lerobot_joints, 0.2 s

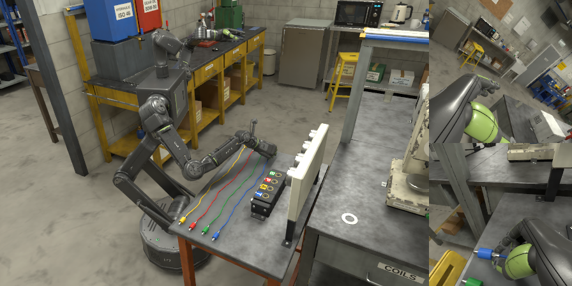R joints 38 21 -48 96 19 -59 85, 573 -13 39, 19 63 -75, 95 -31 -2, 0, tips 15 37 124, 16 56 125, 6 44 69, -9 40 61, -21 40 55. L joints 42 105 15 139 66 -91 149, 352 388 525, 97 -14 -21, -14 -99 1, 96, tips 15 12 123, 21 -106 124, 4 -106 125, -13 -107 122, -28 -104 102. Torso joints 403. Base. Camera 570 -1361 947, -18 82 -54, 98 20 -3
{"right_j1.pos": 37.7, "right_j2.pos": 21.5, "right_j3.pos": -47.6, "right_j4.pos": 96.2, "right_j5.pos": 19.3, "right_j6.pos": -58.7, "right_j7.pos": 85.0, "right_grip.pos": 0, "right_thumb_x.pos": 14.9, "right_thumb_y.pos": 37.3, "right_thumb_z.pos": 123.7, "right_index_x.pos": 16.4, "right_index_y.pos": 56.0, "right_index_z.pos": 125.2, "right_middle_x.pos": 6.3, "right_middle_y.pos": 43.7, "right_middle_z.pos": 68.7, "right_ring_x.pos": -9.5, "right_ring_y.pos": 40.4, "right_ring_z.pos": 60.8, "right_little_x.pos": -20.7, "right_little_y.pos": 40.1, "right_little_z.pos": 55.1, "left_j1.pos": 42.0, "left_j2.pos": 105.0, "left_j3.pos": 15.4, "left_j4.pos": 138.9, "left_j5.pos": 65.6, "left_j6.pos": -91.5, "left_j7.pos": 149.0, "left_grip.pos": 100, "left_thumb_x.pos": 15.0, "left_thumb_y.pos": 12.0, "left_thumb_z.pos": 123.1, "left_index_x.pos": 21.1, "left_index_y.pos": -105.6, "left_index_z.pos": 124.2, "left_middle_x.pos": 4.0, "left_middle_y.pos": -106.2, "left_middle_z.pos": 125.3, "left_ring_x.pos": -12.6, "left_ring_y.pos": -106.9, "left_ring_z.pos": 121.5, "left_little_x.pos": -28.2, "left_little_y.pos": -104.4, "left_little_z.pos": 102.2, "t1.pos": 402.9, "forward.pos": 0.0, "left.pos": 0.0, "turn_left.pos": 0.0}

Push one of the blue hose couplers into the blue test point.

{"right_j1.pos": 38.4, "right_j2.pos": 21.5, "right_j3.pos": -47.2, "right_j4.pos": 97.2, "right_j5.pos": 20.0, "right_j6.pos": -60.2, "right_j7.pos": 84.9, "right_grip.pos": 0, "right_thumb_x.pos": 16.1, "right_thumb_y.pos": 46.9, "right_thumb_z.pos": 120.3, "right_index_x.pos": 17.9, "right_index_y.pos": 46.6, "right_index_z.pos": 121.8, "right_middle_x.pos": 6.3, "right_middle_y.pos": 43.7, "right_middle_z.pos": 66.2, "right_ring_x.pos": -9.5, "right_ring_y.pos": 40.4, "right_ring_z.pos": 58.1, "right_little_x.pos": -20.8, "right_little_y.pos": 39.8, "right_little_z.pos": 53.3, "left_j1.pos": 42.0, "left_j2.pos": 105.0, "left_j3.pos": 15.4, "left_j4.pos": 138.9, "left_j5.pos": 65.6, "left_j6.pos": -91.5, "left_j7.pos": 149.0, "left_grip.pos": 100, "left_thumb_x.pos": 15.0, "left_thumb_y.pos": 11.9, "left_thumb_z.pos": 123.1, "left_index_x.pos": 21.1, "left_index_y.pos": -105.6, "left_index_z.pos": 124.2, "left_middle_x.pos": 4.0, "left_middle_y.pos": -106.2, "left_middle_z.pos": 125.3, "left_ring_x.pos": -12.6, "left_ring_y.pos": -106.9, "left_ring_z.pos": 121.5, "left_little_x.pos": -28.2, "left_little_y.pos": -104.4, "left_little_z.pos": 102.2, "t1.pos": 402.9, "forward.pos": -0.1, "left.pos": -0.1, "turn_left.pos": 0.0}
